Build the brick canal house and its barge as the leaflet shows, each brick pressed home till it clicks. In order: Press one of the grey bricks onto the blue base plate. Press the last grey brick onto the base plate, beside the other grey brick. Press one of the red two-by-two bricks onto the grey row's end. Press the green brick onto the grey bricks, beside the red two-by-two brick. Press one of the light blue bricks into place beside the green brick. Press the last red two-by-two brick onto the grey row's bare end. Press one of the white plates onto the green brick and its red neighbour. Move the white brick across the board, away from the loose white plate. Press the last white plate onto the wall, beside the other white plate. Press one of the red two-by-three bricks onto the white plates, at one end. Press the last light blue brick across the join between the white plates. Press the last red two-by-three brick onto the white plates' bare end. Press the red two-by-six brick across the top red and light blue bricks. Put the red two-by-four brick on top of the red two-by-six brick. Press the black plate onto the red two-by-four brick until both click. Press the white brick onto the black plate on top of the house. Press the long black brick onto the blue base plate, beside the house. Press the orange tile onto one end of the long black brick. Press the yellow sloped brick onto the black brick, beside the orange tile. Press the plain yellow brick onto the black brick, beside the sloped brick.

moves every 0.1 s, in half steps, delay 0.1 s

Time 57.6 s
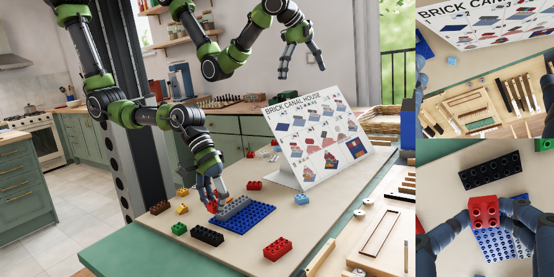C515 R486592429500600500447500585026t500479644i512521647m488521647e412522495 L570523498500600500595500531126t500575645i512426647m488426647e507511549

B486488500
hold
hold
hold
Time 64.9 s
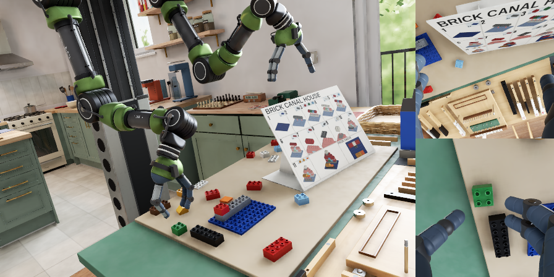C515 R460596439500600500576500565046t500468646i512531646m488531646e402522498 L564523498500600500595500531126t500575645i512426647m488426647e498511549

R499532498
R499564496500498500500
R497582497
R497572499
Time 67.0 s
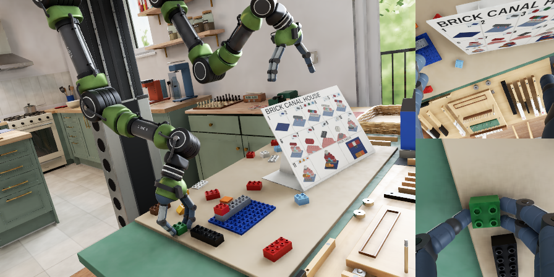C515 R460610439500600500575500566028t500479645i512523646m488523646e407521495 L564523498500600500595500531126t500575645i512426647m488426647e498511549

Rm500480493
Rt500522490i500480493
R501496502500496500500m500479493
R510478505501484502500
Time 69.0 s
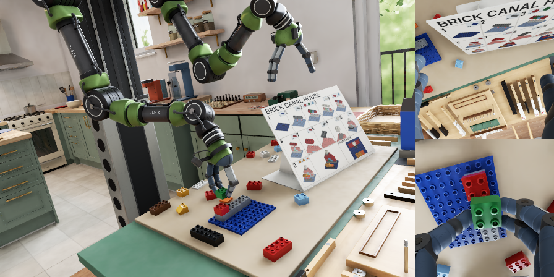C515 R496595452497600503438496578026t500481644i512523646m488523646e408521498 L564523498500600500595500531126t500575645i512426647m488426647e498511549

R510508505499486498500
hold
hold
hold
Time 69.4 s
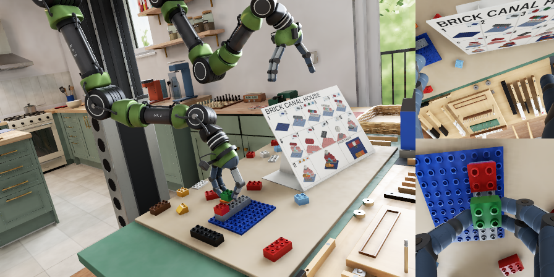C515 R498597453497600502430496572026t500480644i512523646m488523646e410521497 L564523498500600500595500531126t500575645i512426647m488426647e498511549

hold
R497502499503498501500
R497506499
R497516499503498501500
R498526501
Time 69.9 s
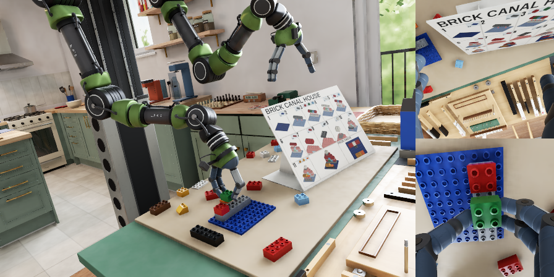C515 R498598452497600503430495571026t500480644i512523646m488523646e410521497 L564523498500600500595500531126t500575645i512426647m488426647e498511549

R497526499
R499520498
R499512498
R500508500
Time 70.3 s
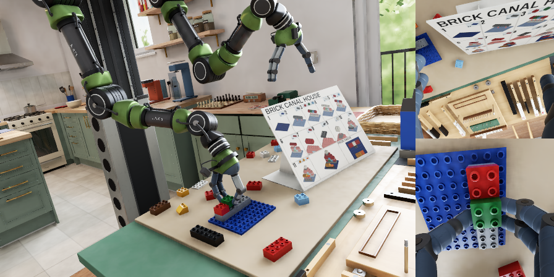C515 R498602452497600504430495571026t500480644i512523646m488523646e412520496 L564523498500600500595500531126t500575645i512426647m488426647e498511549

R498504501
R496502501
R492502503
R492504503
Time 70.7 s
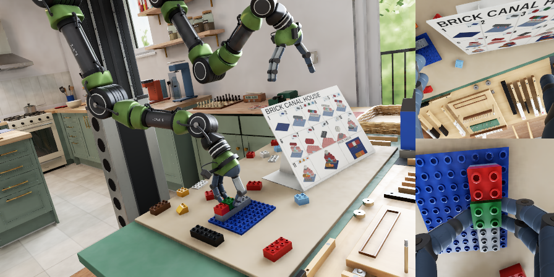C515 R498603452497600504430495571026t500480644i512523646m488523646e412520496 L564523498500600500595500531126t500575645i512426647m488426647e498511549

R495512504
R499518503t500521492m500479492
R498524501
R498526501
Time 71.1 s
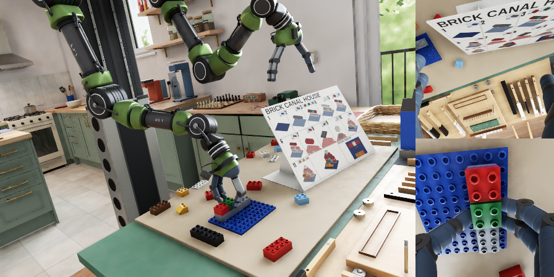C515 R498604452497600504430495571026t500480644i512523646m488523646e412520496 L564523498500600500595500531126t500575645i512426647m488426647e498511549

R498524501t500523490i500481494m500481494
R498522501
R496512501
R497502503
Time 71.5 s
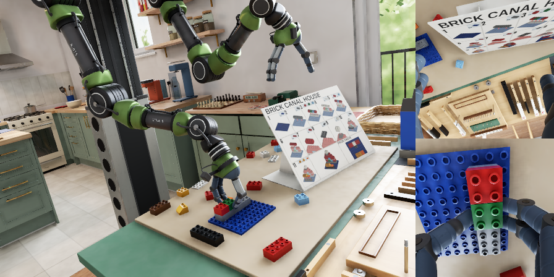C515 R498605452497600504430496571025t500482643i512524646m488524646e413520495 L564523498500600500595500531126t500575645i512426647m488426647e498510549

R495500504
hold
hold
hold
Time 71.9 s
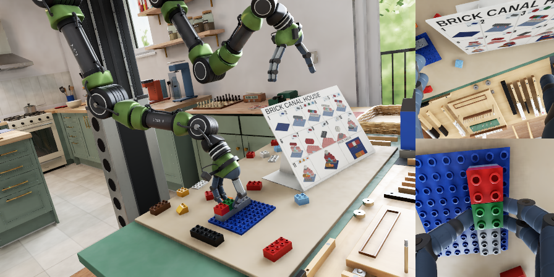C515 R498605452497600504430495571026t500482643i512525646m488524646e413520496 L565523498500600500595500531126t500575645i512426647m488426647e498511549

Rt500511496i500490497m500489497 L496504525t500492500i500509500m500509500
R497502503t500501500i500501500m500501500 L494514549t500488500i500512500m500512500
Rt500499500i500502500m500502500 L492528581t500489500i500511500m500511500
Rt500498500i500503500m500503500 L491540603500502500500t500489499i500511499m500511499
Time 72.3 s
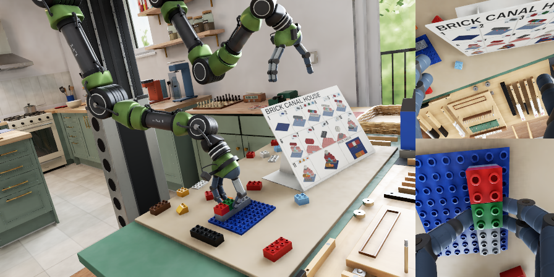C515 R498604452497600504430495571027t500481643i512525646m488525646e412520496 L564524501500600500595500531117t500568646i512434647m488434647e497512551

Rt500497500i500503500m500503500 L490548618t500489500i500511500m500511500
Rt500492500i500505500m500505500 L489552620t500489500i500511500m500511500
Rt500490501i500503500m500503500 L489556618t500488500i500512500m500512500
Rm500502500 L491560613502502499500t500489500i500512500m500512500
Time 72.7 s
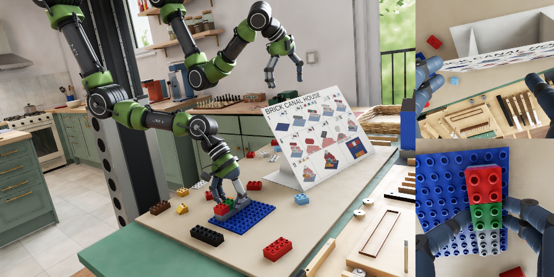C515 R498605452497600504430495571035t500477644i512529646m488528646e412520496 L563532520500600500595500530091t500555646i512447647m488447647e490518565

Rt500495501 L493568608t500489500i500512500m500512500
R499494498t500498501m500501500 L495578601t500488500i500512500m500512500
R496474495500504500500 L497588594500502500500t500488500i500512500m500512500
R492448488500508500500 L499594589500504500500t500497500i500502500m500502500
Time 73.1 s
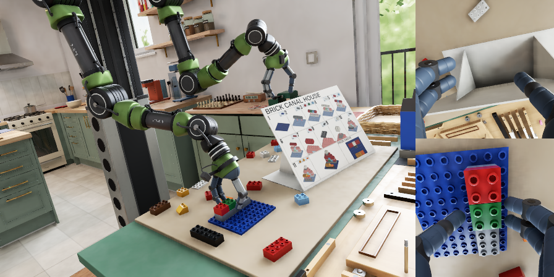C515 R498605452497600504430495571045t500468645i512530646m488530646e412520496 L562544539500600500596500529063t500541646i512461647m488461647e479522578

R481426469500520500500 L500596585500504500500t500489498i500509499m500509499
R470416451498532501500 L500598585502504499500t500498500i500502500m500502500
R463416437498540501500 L502596584502504499500t500488498i500509499m500509499
R459420432496544501500 L502596584500504500500t500501500i500500501m500500501
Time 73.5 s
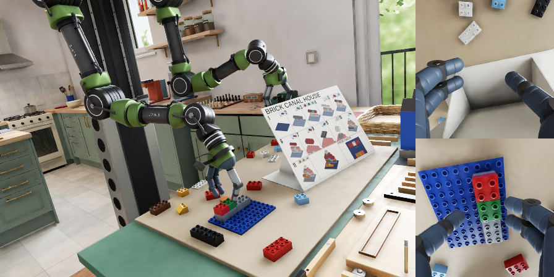C515 R496594447497600504437495578046t500468645i512530646m488531646e410521496 L562561555499600500596501527045t500531645i512469646m488469646e469523584

R458422428496544501500 L503594586499504498500t500501500i500499500m500499500
R458422428496546501500 L503594586499504498500t500504501
R458422430498546501500 L502594580
R459422432498546501500 L503594569501504497500
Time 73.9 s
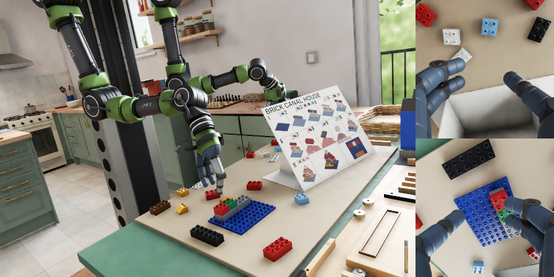C515 R489580435498600503460497592046t500468645i512530646m488531646e409521494 L563578570499600500597501524044t500531645i512470647m488470647e462523586

R458422430496544501500 L501582546
R458422430496544501500 L500566525
R458422430498544501500 L499538509
R457422430498544501500 L497518503
